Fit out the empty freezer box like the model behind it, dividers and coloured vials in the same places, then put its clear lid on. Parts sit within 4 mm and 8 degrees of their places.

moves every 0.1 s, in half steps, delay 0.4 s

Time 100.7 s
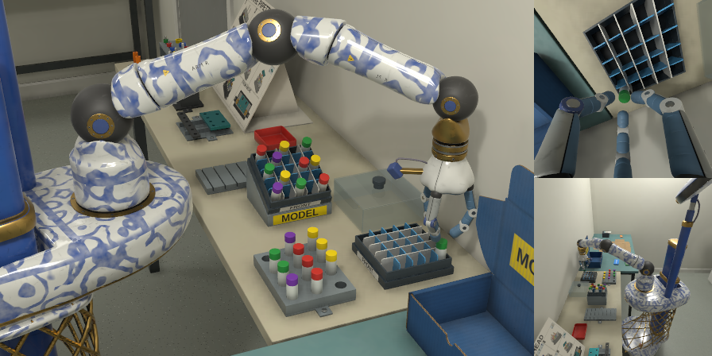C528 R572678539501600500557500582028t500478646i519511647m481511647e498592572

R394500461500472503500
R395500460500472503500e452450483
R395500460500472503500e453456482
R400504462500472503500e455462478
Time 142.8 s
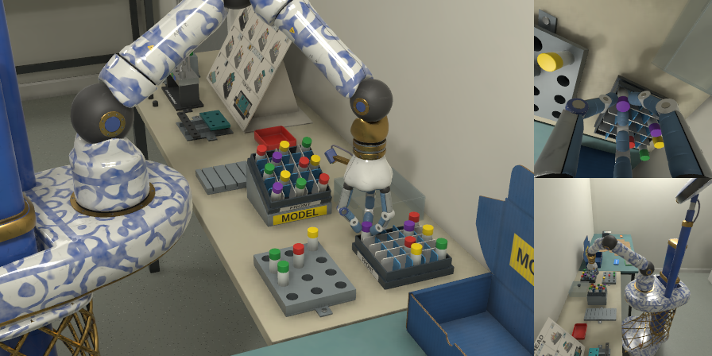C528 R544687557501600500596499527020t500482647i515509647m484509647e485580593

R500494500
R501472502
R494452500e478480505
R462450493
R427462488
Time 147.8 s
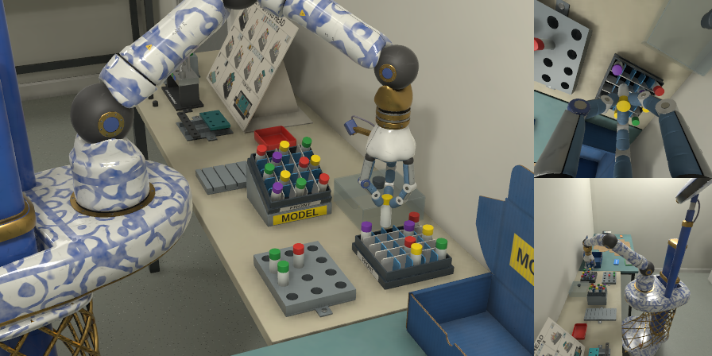C528 R553672553500600500596500529015t500485647i514509646m487507646e487581589

R500542500
R499532498e511520507
R500516500500500500500e506514508
Re503504503
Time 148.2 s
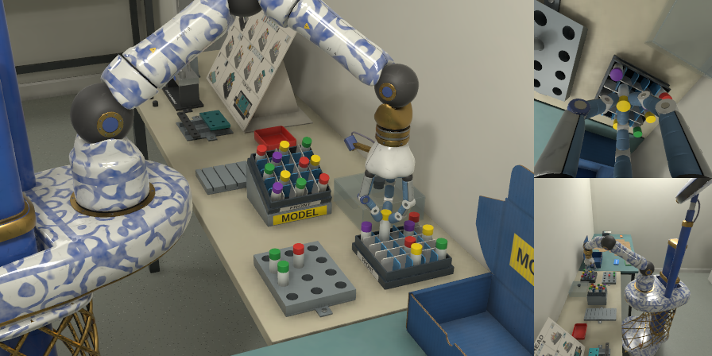C528 R553681553499600501596501529015t500485647i514509646m487507646e489585589

hold
hold
Rt500507497i491494496m508495496
Rt500502499i497498499m503498499
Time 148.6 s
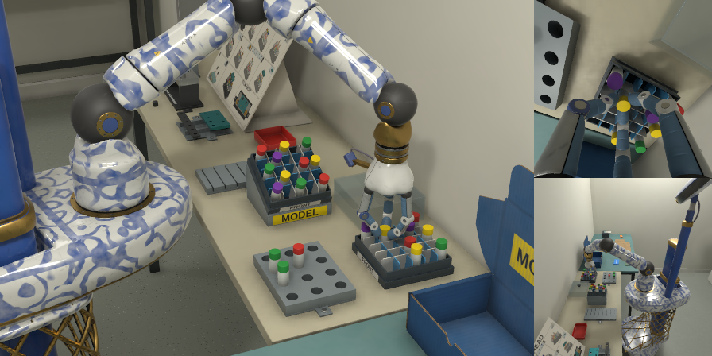C528 R553687553499600501596501529015t500485647i514509646m487507646e491587590

Rt500499500i501500500m499500500
Rt500499500i501500500m499501500
Rt500499500i501501500m498501500
Rt500498499i502501499
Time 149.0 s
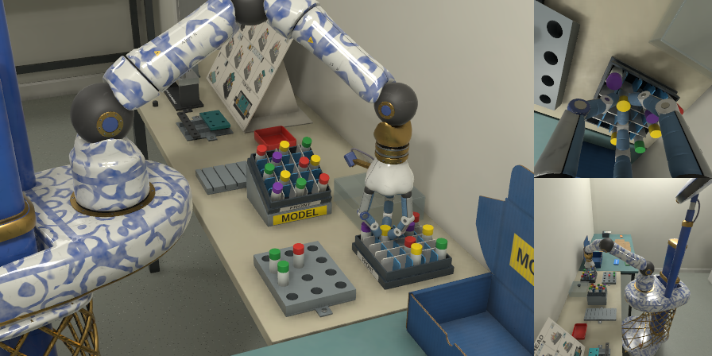C528 R553687553499600501596501529016t500484647i515509647m487507647e491587590

Rt500495499i504502499m495503499
Rt500495500m496503500
Ri502501500
hold
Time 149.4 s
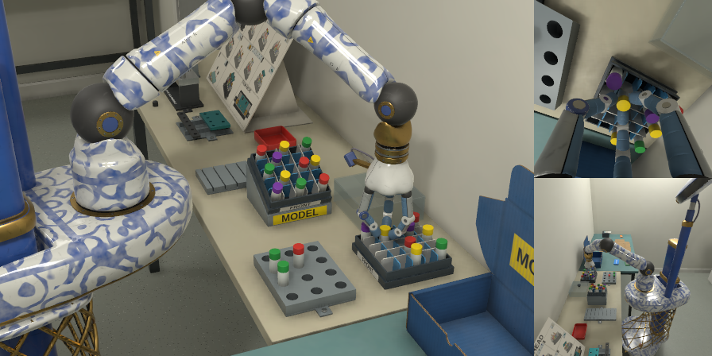C528 R553687553499600501596501529020t500482647i517510647m485509647e491587590

R500496500
R500476500
R495456497
R469452482
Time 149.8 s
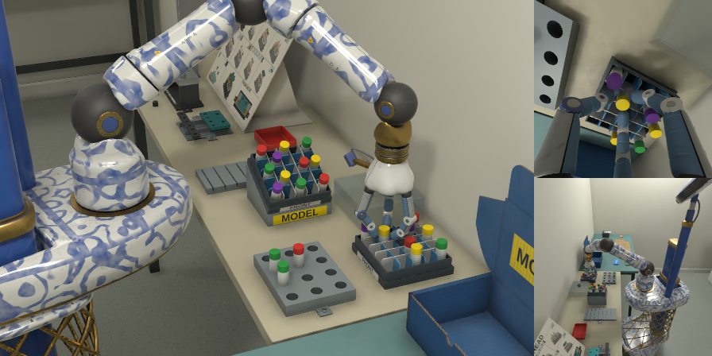C528 R553687553499600501596501529028t500478647i520511646m481511647e491587590

R443462467
R423476455
R412488449e463456487
R411496447
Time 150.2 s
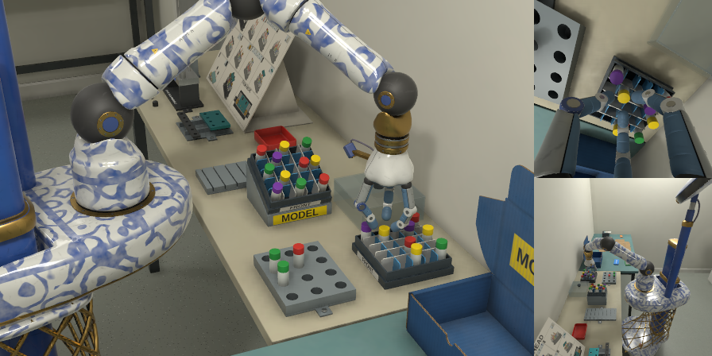C528 R550680552499600501596501529028t500477647i520511646m481511647e488582589

R408498447498500501500
R411500447
R411500447
R411502447500500500500e470470471
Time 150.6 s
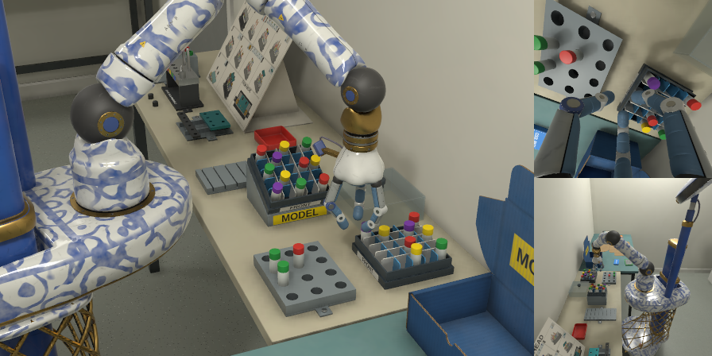C528 R533677542500600501596500529028t500477647i520511646m481511647e480572586

R413506450e474476472
R436524462
R463542478498500501500
R484548490
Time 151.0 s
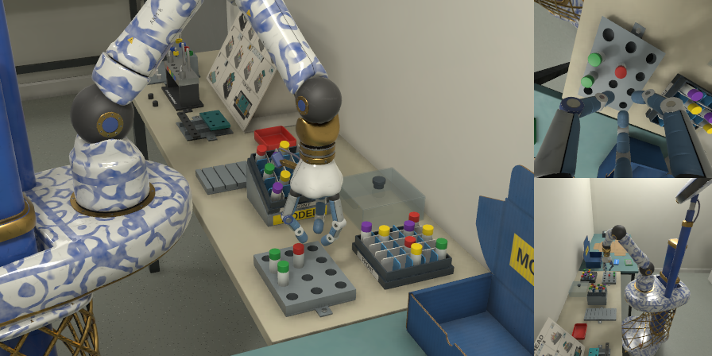C528 R512677529501600501596499529028t500477647i520511646m481511647e472564579

R496538498
R500522500
hold
hold
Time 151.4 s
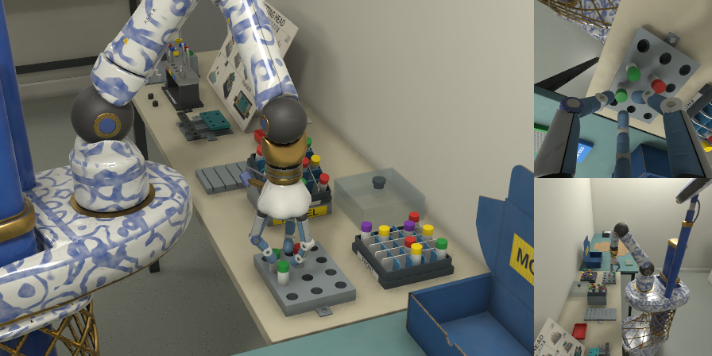C528 R505684525500600500596500529028t500477647i520511646m481511647e474565574

hold
hold
Rt500503500i498499500m502498500
Rt500505500i496498500m504497500
Rt500505500m504497500
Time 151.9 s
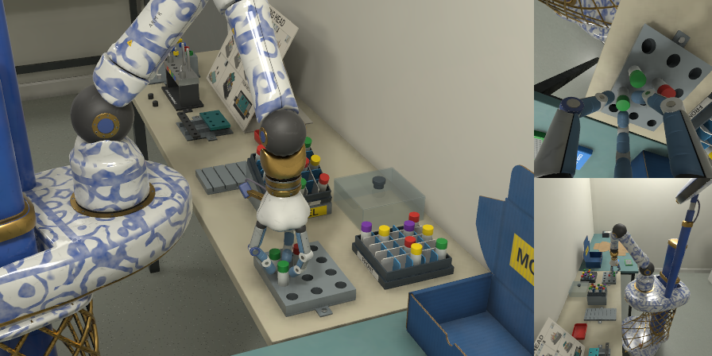C528 R505687525500600500596500529028t500478647i520511646m481511647e475566574

Rt500505500i496498500m505497500
Rt500505500i496498500m505497500
Rt500503500i496498500m505497500
Rt500503498i496497498m505497497
Rt500508495i490494494m511494493
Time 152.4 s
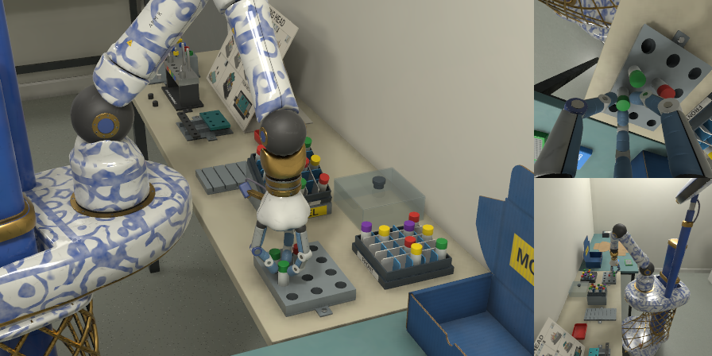C528 R505687525500600500596500529019t500483647i516509646m485508647e475566574

Rt500513493i484491490m516491489
hold
R500496500
R500474500m515492491
